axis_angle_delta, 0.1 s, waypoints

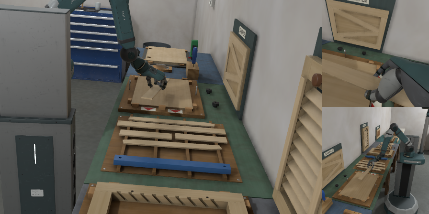R 235 -477 105, 48 -15 -87, -30 -95 0, 25, tips 15 19 124, 15 74 125, 6 45 62. Base. Camera -1347 -295 643, 92 -12 -37, -10 -99 8

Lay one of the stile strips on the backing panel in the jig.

position: 0.0 0.0 0.0; gripper: 1.0; thumb: 0.1 1.1 -0.2; index: 0.1 -1.2 -0.2; middle: 0.0 0.0 0.0
base: 0.0 0.0 -0.1
